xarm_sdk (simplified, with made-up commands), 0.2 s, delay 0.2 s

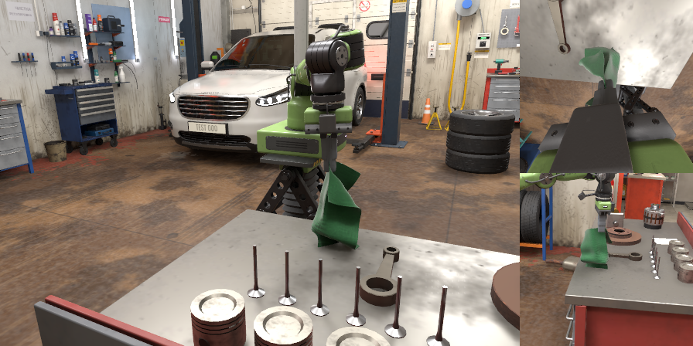R 267 -497 180, 5 1 -100, -97 -26 -5, 2. Camera 518 -1287 410, -45 85 -29, 89 46 -3
arm.set_servo_cartesian([267.5, -496.6, 179.8, -177.2, 0.1, -75.1])
arm.set_gripper_position(18)

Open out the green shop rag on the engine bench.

arm.set_servo_cartesian([220.2, -507.6, 124.1, -171.0, 0.2, -75.0])
arm.set_gripper_position(0)
